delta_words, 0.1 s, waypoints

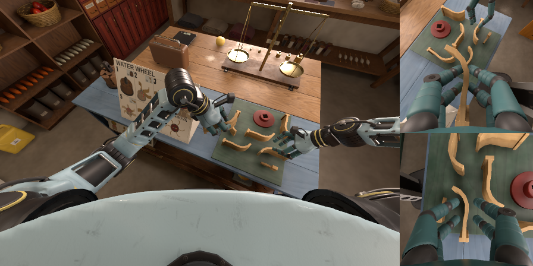R 341 537 216, -43 89 16, 34 0 94, 23, tips 19 -20 131, 19 20 131, -19 20 131, -19 -20 131. L 80 404 244, 57 82 5, 9 0 -100, 3, tips 19 8 131, 19 -11 131, -19 -11 131, -19 8 130. Base. Camera 633, 0 89 46, 100 0 0

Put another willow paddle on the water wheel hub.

R down 27 near 1 tipaway 0 close 1t500500500i500500500m500500500r500500500 L away 1 close 3t500476486i500535477m500535477r500469479 B500500500
